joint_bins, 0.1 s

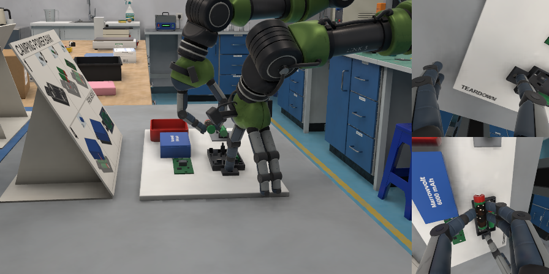R joints -36 19 68 -11 -68 -149, 477 74 898, -30 -4 -95, -94 -13 31, 14, tips 0 -15 144, 12 16 146, -12 16 147. L joints 18 -11 94 38 -78 93, 396 259 850, -1 3 -100, 47 -88 -3, 126, tips 0 75 145, 12 -74 147, -12 -74 147. Torso joints 789. Base. Camera 431 1154 1149, 5 -97 -25, -100 -5 1

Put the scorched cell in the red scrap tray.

136 124 133 128 135 121 0 128 129 128 128 128 128 128 127 128 128 128 128 128 128 128 237 128 128 128 128 128 128 128 128 128 128 128 128 128
